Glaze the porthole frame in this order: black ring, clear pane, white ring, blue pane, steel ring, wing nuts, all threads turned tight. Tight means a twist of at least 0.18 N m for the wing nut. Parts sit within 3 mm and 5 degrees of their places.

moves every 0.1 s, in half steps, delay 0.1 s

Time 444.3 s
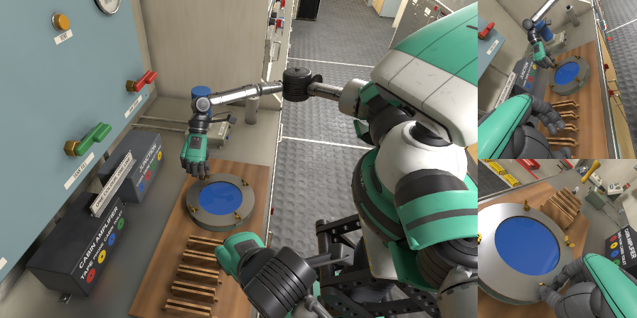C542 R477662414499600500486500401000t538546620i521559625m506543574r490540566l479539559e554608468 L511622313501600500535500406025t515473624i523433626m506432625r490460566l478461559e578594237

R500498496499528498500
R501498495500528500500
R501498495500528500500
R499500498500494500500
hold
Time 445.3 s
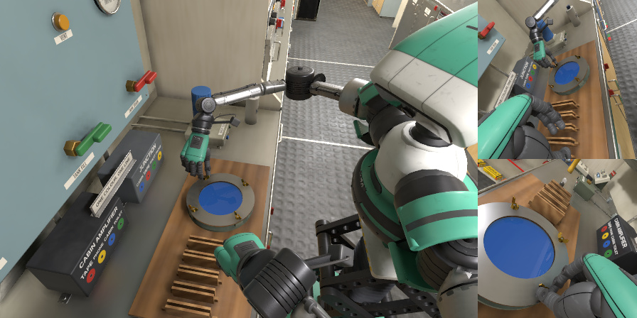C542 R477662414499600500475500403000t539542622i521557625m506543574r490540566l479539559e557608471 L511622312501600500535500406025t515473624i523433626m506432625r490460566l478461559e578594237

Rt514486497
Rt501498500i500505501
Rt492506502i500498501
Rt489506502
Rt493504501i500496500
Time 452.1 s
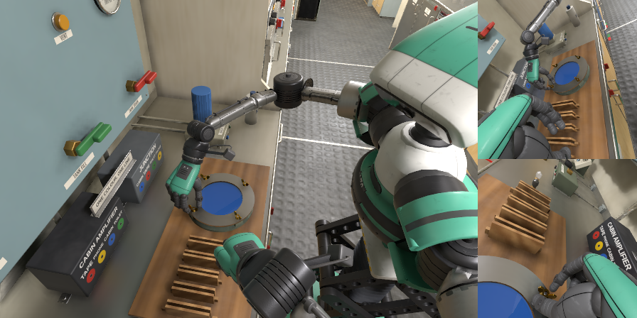C542 R472662382501600499454500411006t539532623i521562626m506544574r490540566l479539559e545608457 L511622312501600500535500406025t515473624i523433626m506432625r490460566l478461559e578594237

hold
Rt500513498i500488498
hold
Rt499511498i499490497
Rt499509497i499489495
Rt497513495i499485493
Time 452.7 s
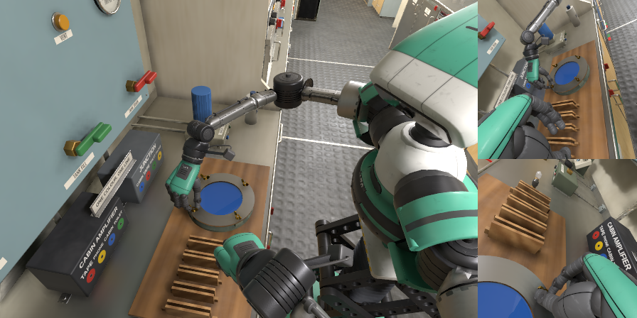C542 R472662382501600499454500411000t539540623i521555625m506544574r490540566l479539559e545608457 L511622312501600500535500406025t515473624i523433626m506432625r490460566l478461559e578594237

Rt498517493i499483492
Rt499520491
Rt498524489
Rt498526487
hold
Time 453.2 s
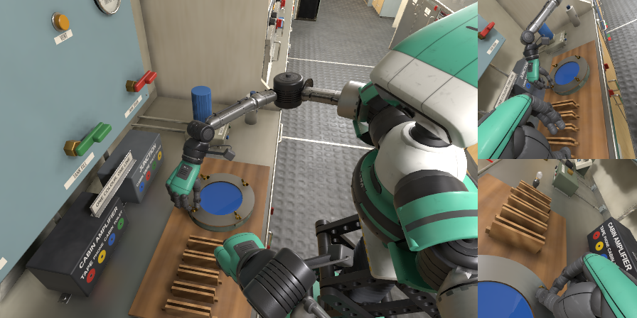C542 R472662382501600499454500411000t538542622i520554624m506544574r490540566l479539559e545608457 L511622312501600500535500406025t515473624i523433626m506432625r490460566l478461559e578594237

hold
hold
R500498500500508500500
R500498500500516500500
R501498502500524500500
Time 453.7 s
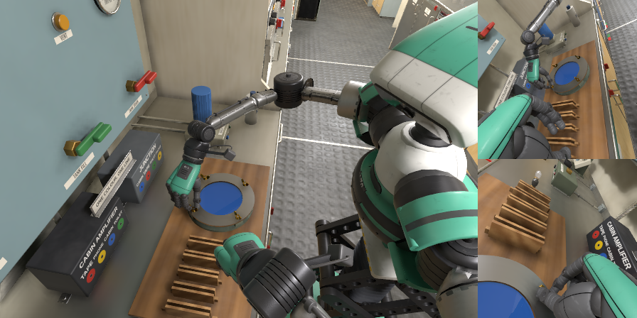C542 R472662382501600499452500412000t538543621i520554624m506544574r490540566l479539559e545608458 L511622312501600500534500406025t515473624i523433626m506432625r490460566l478461559e578594237

R501498502500526500500
R501498502500528500500
R501498502502526499500
R500498500502522499500
hold
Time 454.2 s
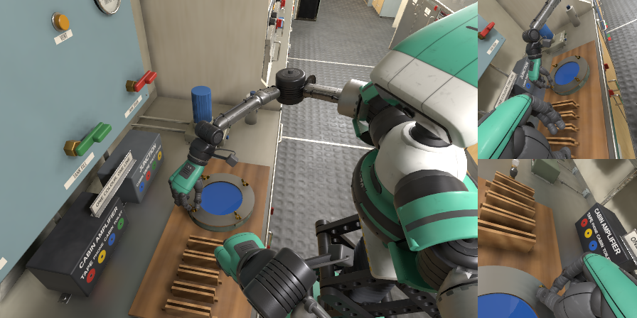C542 R472662382501600500435500424000t538543621i520555625m506544574r490540566l479539559e547606460 L511622312501600500535500406025t515473624i523433626m506432625r490460566l478461559e578594237

hold
R500500500500500500500
hold
hold
hold
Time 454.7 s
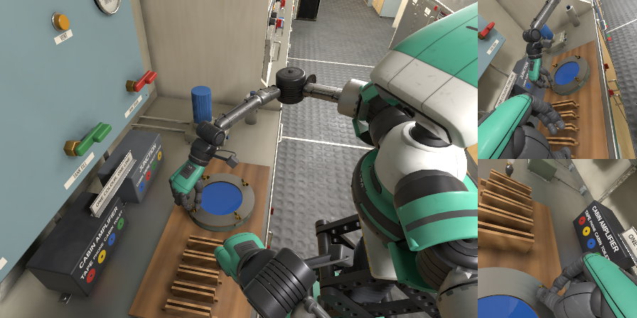C542 R472662383500600500434500425000t538543621i520555625m506544574r490540566l479539559e547605461 L511622312501600500535500406025t515473624i523433626m506432625r490460566l478461559e578594237

hold
Rt503495500i500507500
Rt515486497i499508500
Rt516482496i498508500
Rt512487497i499508500
Rt496499502i501502500
Rt489505505i502499501
